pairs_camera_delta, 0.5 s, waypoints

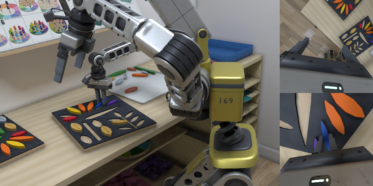R -181 41 1568, 7 92 39, -91 -10 40, 17. L -198 -64 920, -33 82 47, 28 -39 88, 110. Base. Camera 668, -7 -92 -38

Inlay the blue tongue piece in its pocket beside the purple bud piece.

R: position x=+0 y=+4 z=+2 rotation rx=-0.1 ry=+0.0 rz=+0.1 grip=+15
